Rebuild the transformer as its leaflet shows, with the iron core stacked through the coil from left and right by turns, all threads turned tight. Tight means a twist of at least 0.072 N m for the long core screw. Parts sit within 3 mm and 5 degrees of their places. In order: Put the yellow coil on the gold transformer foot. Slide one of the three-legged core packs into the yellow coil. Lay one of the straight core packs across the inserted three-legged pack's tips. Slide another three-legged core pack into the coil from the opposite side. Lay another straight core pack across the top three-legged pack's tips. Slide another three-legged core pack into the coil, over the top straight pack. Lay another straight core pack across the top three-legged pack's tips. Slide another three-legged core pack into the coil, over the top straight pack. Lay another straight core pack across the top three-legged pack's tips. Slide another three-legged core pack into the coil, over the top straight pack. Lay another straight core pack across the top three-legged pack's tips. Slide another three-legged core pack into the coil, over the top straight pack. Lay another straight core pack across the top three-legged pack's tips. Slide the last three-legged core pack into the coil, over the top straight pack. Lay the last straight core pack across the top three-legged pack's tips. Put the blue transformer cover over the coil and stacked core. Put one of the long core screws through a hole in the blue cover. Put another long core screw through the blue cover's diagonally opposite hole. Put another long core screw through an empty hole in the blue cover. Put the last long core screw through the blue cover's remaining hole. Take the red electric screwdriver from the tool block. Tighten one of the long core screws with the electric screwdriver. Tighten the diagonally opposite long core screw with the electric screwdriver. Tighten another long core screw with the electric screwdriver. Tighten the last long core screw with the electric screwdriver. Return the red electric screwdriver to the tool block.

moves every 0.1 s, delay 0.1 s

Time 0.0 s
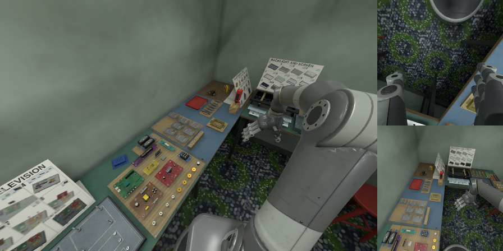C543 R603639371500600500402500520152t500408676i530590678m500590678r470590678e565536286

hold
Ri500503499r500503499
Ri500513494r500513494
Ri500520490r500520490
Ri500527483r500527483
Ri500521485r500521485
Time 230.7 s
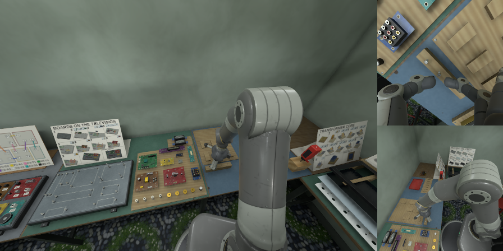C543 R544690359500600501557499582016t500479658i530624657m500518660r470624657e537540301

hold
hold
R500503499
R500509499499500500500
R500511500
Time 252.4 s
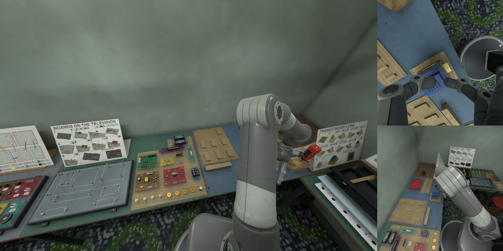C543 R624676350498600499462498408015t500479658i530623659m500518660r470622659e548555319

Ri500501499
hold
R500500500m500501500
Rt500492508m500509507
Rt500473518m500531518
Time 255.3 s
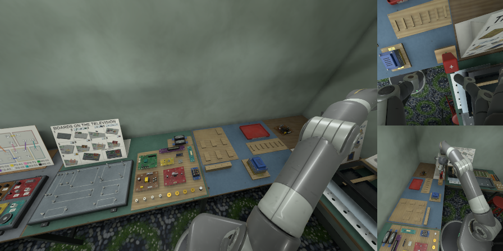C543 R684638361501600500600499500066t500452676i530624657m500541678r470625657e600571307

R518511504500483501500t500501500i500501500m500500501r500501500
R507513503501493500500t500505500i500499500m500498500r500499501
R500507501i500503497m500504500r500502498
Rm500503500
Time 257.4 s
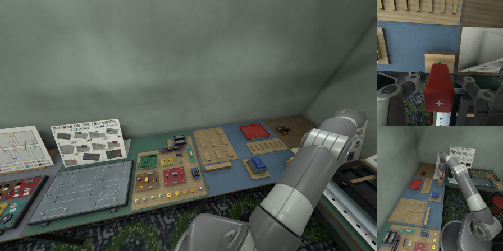C543 R689665362500600500598500518062t500456676i530624657m500541678r470622659e606582310

Rt500504500m500496500r500503498
Rt500512500m500488500
Rt500512500m500488500
Rt500512500m500488500
Rt500504499i500500501m500495499
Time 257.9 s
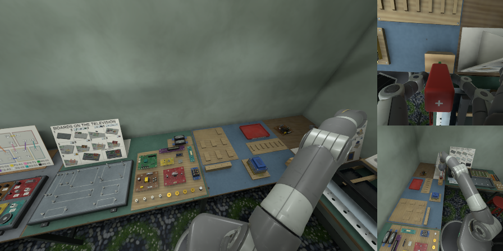C543 R689665362500600500598500518041t500466676i530624657m500530678r470624657e606582310

Rt500510497i500497503m500483495r500495504
Rt500520493i500493506m500469487r500493506
Rt500526490i500493506m500462482r500492506
Ri500492506m500463483r500492506
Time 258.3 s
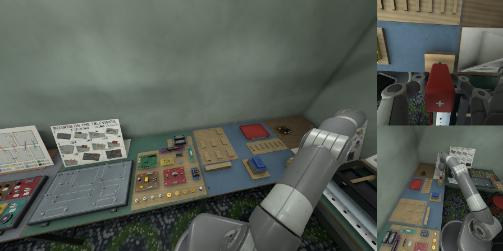C543 R689665362500600500598500518036t500468675i530620661m500527678r470619661e606582310

Rt500527490i500492506m500461482r500492506
R499499500i500492506r500492505
Ri500492505r500492505
Ri500492505r500492505
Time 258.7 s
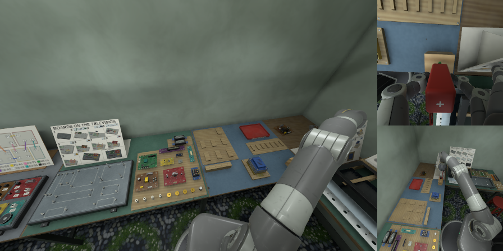C543 R689665362501600501598499518035t500469675i530613666m500527677r470609668e605581310

R499498501i500492505r500492505
R499491500i500492505r500492504
R499483500i500492505r500492504
R500474500i500492505r500494503
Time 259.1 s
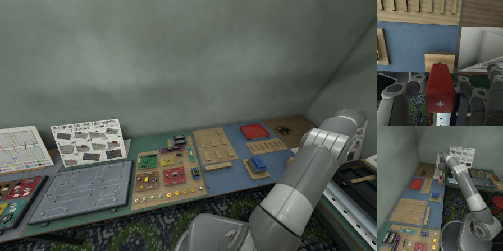C543 R688663362500600501598499518035t500469675i530605671m500527677r470599674e605580309

R500468500
R500467499
R498469499
R489474500
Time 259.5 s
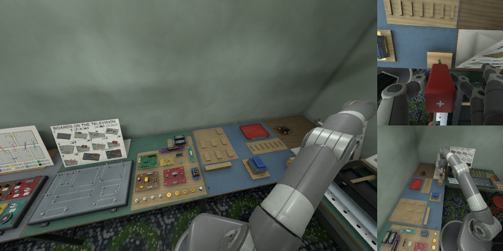C543 R688650362501600501598499518035t500469675i530599675m500527677r470595676e605578308

R479481502
R471488503
R468493503
R467496504
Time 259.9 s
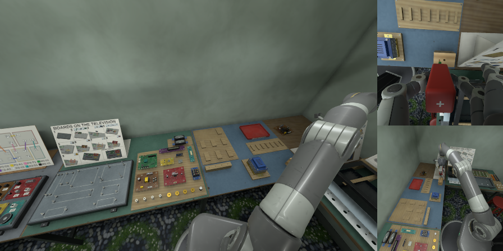C543 R679643363501600501598499519035t500469675i530599675m500527677r470595676e595566307

R465496504
R456496505500501500500
R448495505
R444495506
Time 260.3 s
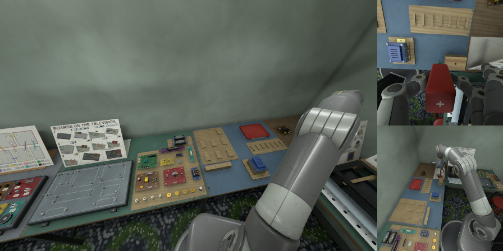C543 R660642366501600501598499518035t500469675i530599675m500527677r470595676e580553305

R445496506
R453497505499500501500
R461496504
R466498503
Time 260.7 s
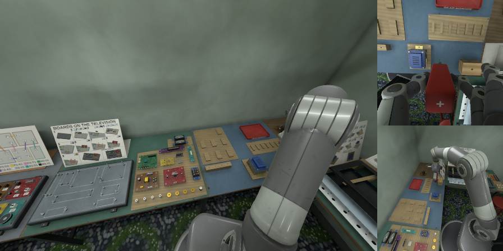C543 R638641368501600501598499517035t500469675i530599675m500527677r470595676e568545301

R468499503500501501500
R469502504
R472506503
R484509502
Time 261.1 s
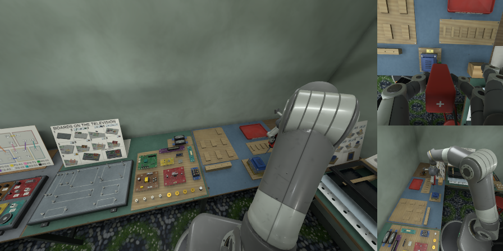C543 R624642370500600501599499517035t500469675i530599675m500527677r470595676e561541299

R495510500
R500506500
hold
R500499499
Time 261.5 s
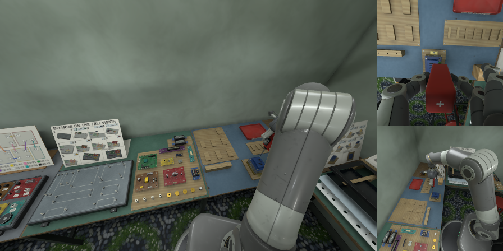C543 R621645370500600501599500517035t500469675i530599675m500527677r470595676e560541299

hold
hold
hold
R499502501500500499500
